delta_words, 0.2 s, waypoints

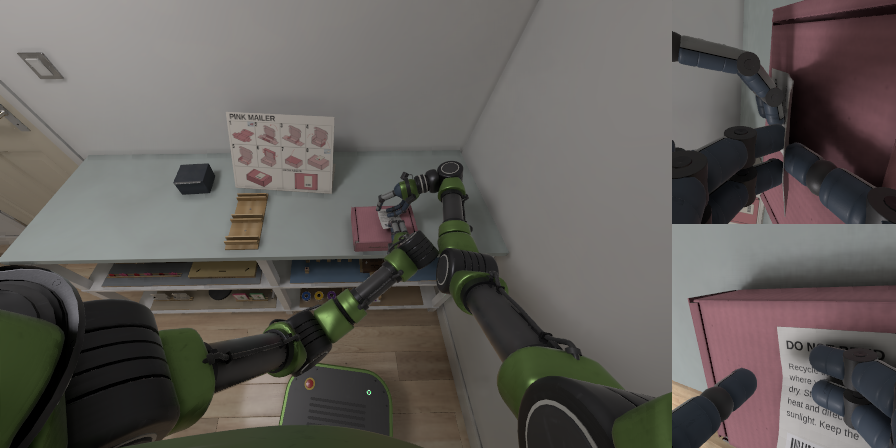R 175 691 555, -52 85 -1, 85 52 4, 31, tips 0 -25 146, 12 23 147, -12 24 147. L 195 688 477, -3 40 91, 2 91 -40, 0, tips 0 7 144, 12 -6 146, -12 -5 146. Base. Head 7 54. Camera 1586, 0 81 58, 100 0 0

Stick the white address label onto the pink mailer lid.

R down 9 tipaway 0 close 1t500500500i500500500m500500500 L right 0t500492496i500508496m500511494 B500500500 E499500
